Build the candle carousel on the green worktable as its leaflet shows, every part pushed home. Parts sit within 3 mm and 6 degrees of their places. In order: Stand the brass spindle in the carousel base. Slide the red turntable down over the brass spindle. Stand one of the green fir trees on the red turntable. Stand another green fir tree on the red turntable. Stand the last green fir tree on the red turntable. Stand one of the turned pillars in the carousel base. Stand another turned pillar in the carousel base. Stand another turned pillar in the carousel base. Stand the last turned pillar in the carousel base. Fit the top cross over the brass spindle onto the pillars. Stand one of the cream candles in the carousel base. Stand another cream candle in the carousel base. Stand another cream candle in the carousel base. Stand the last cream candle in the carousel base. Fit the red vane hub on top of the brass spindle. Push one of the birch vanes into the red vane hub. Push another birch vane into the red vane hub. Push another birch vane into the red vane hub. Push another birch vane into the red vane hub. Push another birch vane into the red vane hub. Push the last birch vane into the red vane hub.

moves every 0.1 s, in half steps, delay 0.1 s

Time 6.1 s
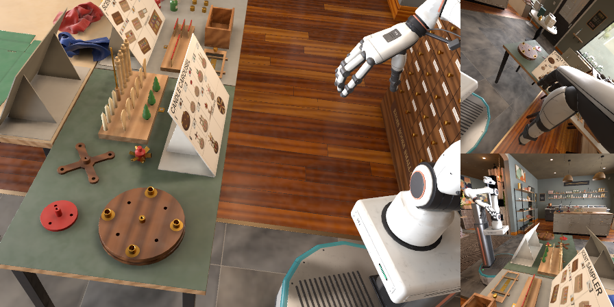C548 R617685487500600500402500480136t521485675i530648677m506649678r482650673l460647646e648608398

hold
R499500498i499500500m500498500
Ri497500500m500473498r500485502l500497502
Ri494500500m501437479r501441491l502469509
Ri493500499m502424446r502417458l509424494
Rm503447440r503432425l510415454
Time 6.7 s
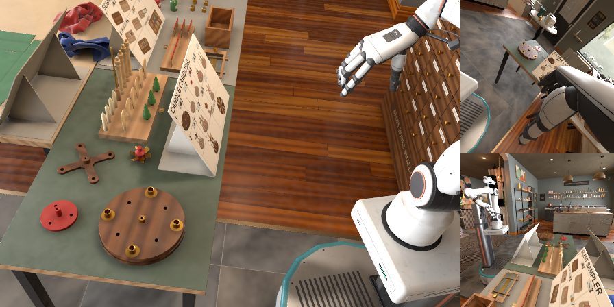C548 R617685487500600499402500480133t521485675i528648677m506630677r482639674l460644648e648608398

Rm502479458r502470436l506448436
Rm501496485l501487452
Rm500499491r501500492l500501482
Ri500501500r501500497l501501492
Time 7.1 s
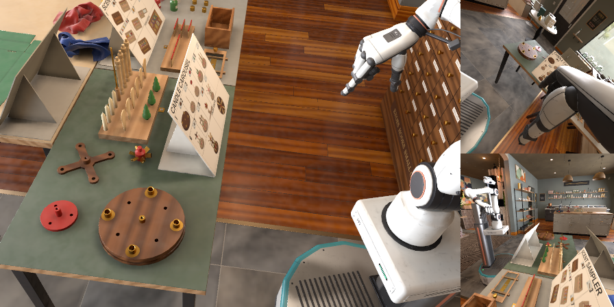C548 R617685487500600500402500480097t521484675i522643678m509562612r485557597l469554593e648608398

R500494500t500506501i500496500l501501495
R500484500t500511501i500490500
R499484498t500514501i500488500m500500499
R497492499t500513500i500489500
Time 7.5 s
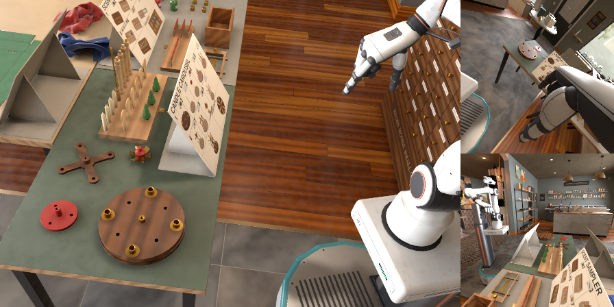C548 R617684487500600499402500480091t522488676i522640678m509562606r486557594l470555585e648608398

R498498501t500512500i500488500
Rt500512500i500488500
Rt500513500i500489500
Rt500512500i500488494
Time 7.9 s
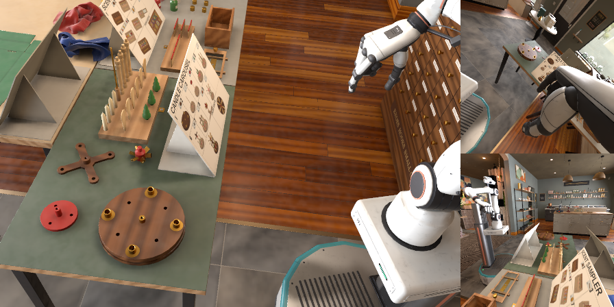C548 R617682487500600499402500480066t522505677i522623678m509562605r486557594l470555585e648608397

R499494498t500509498i500488487
R499480498t500509493i501488480e500482500
R499468498t500510485i501490485e500466500
R498468501t501508485i502490492e500464500
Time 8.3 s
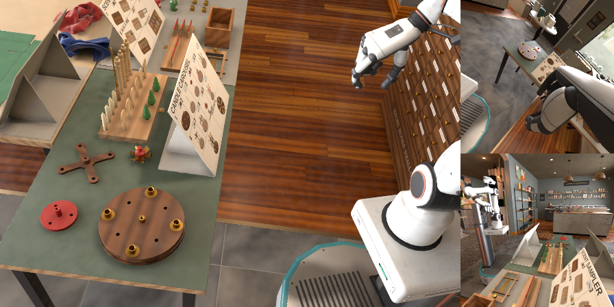C548 R617680487500600499402500480040t522522674i522604664m509562605r486557594l470555585e648607397

R497482499t500503491i502490498e500480500
R499494498t501506492i501489500
Rt501511494i500495500
Rt502510496i500496500
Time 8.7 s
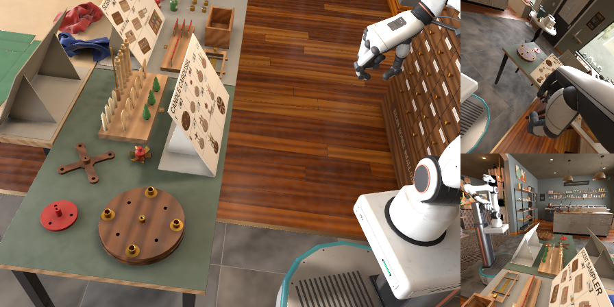C548 R617676487500600499402500480024t522531659i525591657m509562605r486557594l470555585e648602397

Rt501508499
Rt501507500
Rt500499499i500497499
Rt500499500i500498500 B503499498
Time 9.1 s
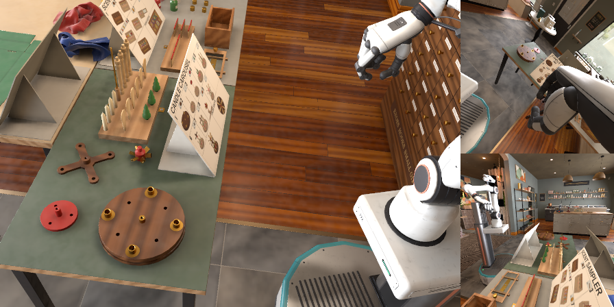C548 R617676487500600499402500480011t524543655i525588657m509562605r486557594l470555585e648602397

Rt500503500i500499500 B510496494
Rt500502500i500499500 B521492487
Rt501507498i501493497m500500498r500501497l500500498 B532488481
Rt500502500i500499500m500500501r499500500l501500500 B541485475
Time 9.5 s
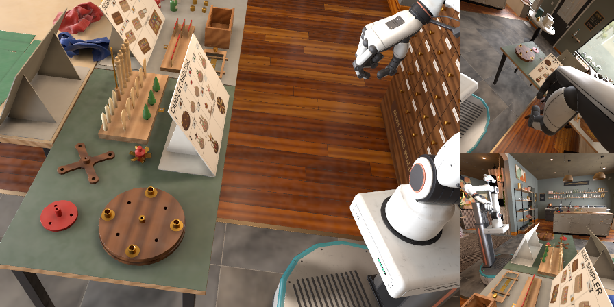C548 R614676488500600500402500482009t524544655i525587657m509562605r486557594l470555585e643602398

Rt500503499i500498499m500501500r499500500 B548482470
Rt500500501i500503501m500501502r500500502l500500501 B555479465
B559477463
Rt500499501m500500501 B560476462
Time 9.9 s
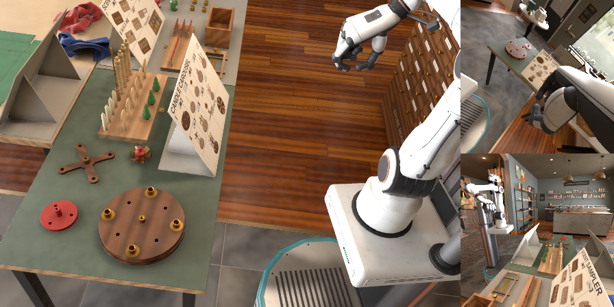C548 R599676496500600500400500491004t525548654i525585656m509562605r486557593l470555584e620602404

B560476462
B559477463
B555479466
B548482470
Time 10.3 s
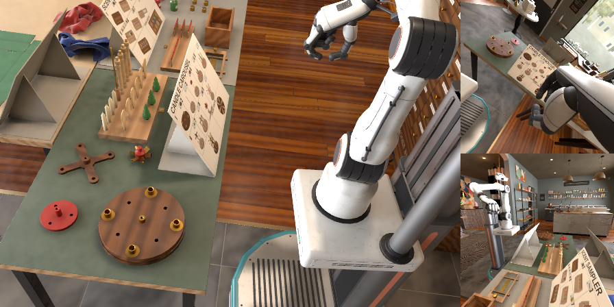C548 R581676508500600499400500502006t525547655i526587656m509562606r486557594l469555585e592602414

B540485474
B530488481
B520492488
B510497494
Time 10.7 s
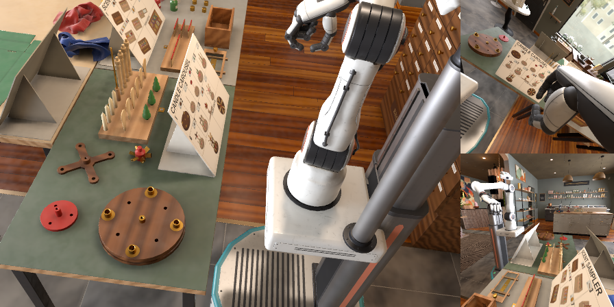C548 R571676517500600499400501509006t525547655i526587656m509562606r486557594l469555585e574602423

hold
hold
hold
hold
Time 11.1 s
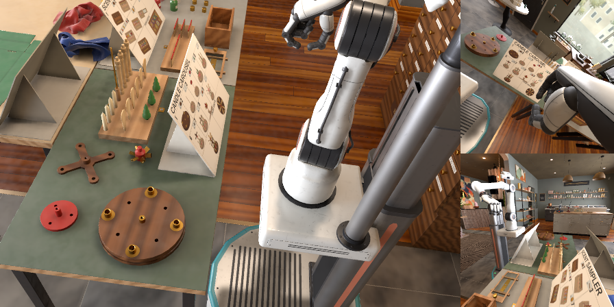C548 R569676519500600499401500511006t525547655i526587656m509562606r486557594l469555585e571602424

R476500505501500494500
R453502509502500489500
R427504511506502484500
R409504513508502480500
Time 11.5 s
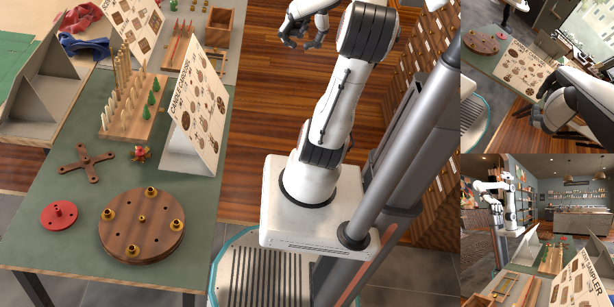C548 R564676520504600499401504511006t525547655i526587656m509562605r486557594l469555585e572602423

R397504514509502479500
R390506515510504480500
R387508514513504483500
R386510513516502484500
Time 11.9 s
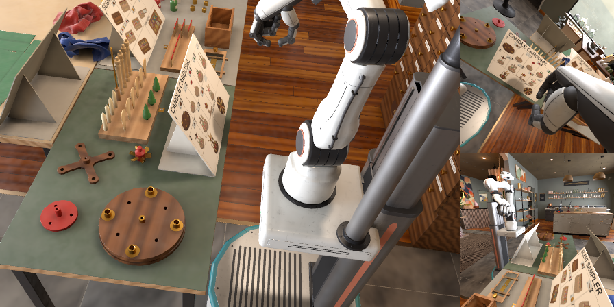C548 R545678524522598503403521514006t525547655i526587656m509562606r486557594l469555585e576603421

R385510511516502484500
R387512510517502486500
R390514507517502490500
R389516503519502492500
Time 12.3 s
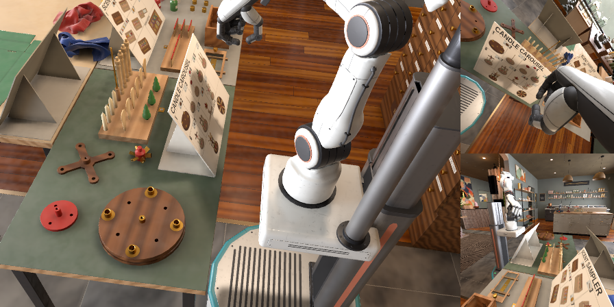C548 R522680527536592511408534519006t525547655i526587656m509562606r486557594l469555585e578602429

R390518500520502490500
R390522497520502490500
R392524496521500492500
R394526497523500494500
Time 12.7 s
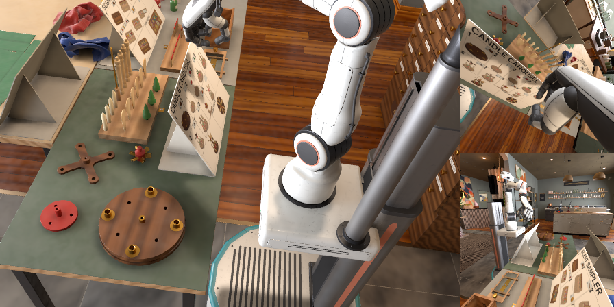C548 R499684528546586522412540526006t525547655i526587656m509562606r486557594l469555585e571602438

R393528495523502494500
R394530497524502495500
R396534498525502494500
R396536498528502495500
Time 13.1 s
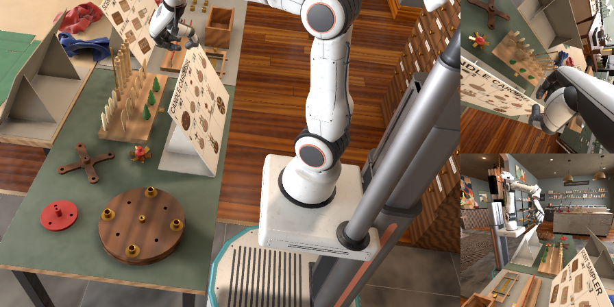C548 R476689529552579534415541534006t525547655i526587656m509562605r486557594l469555585e557604446

R395536501531500495500
R399534503533500494500
R400536505534500496500
R399538506535498497500
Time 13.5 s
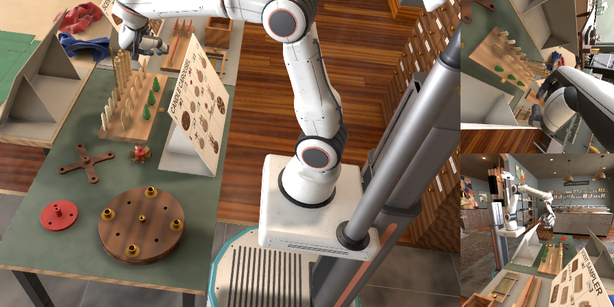C548 R454696530557567547419538545006t525547655i526587656m509562606r486557594l469555585e537612451

R400538508537498496500
R404536507538498498500
R407538505539496499500
R412540501539496499500
